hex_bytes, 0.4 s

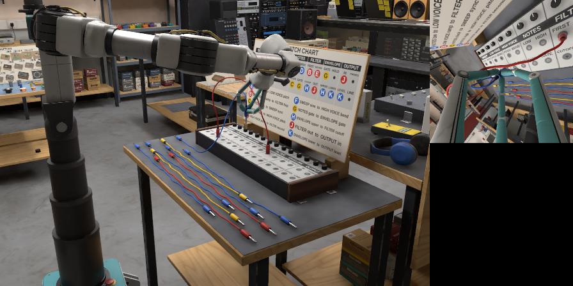R 111 409 1510, -26 80 54, -54 35 -77, 8, tips 0 -12 198, 5 3 197, -11 8 199. Base. Camera 607, -1 34 94, 100 2 0

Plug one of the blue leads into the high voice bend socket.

9218AB9D2800800800FFF8007E281382D81C8187E0816819800800800
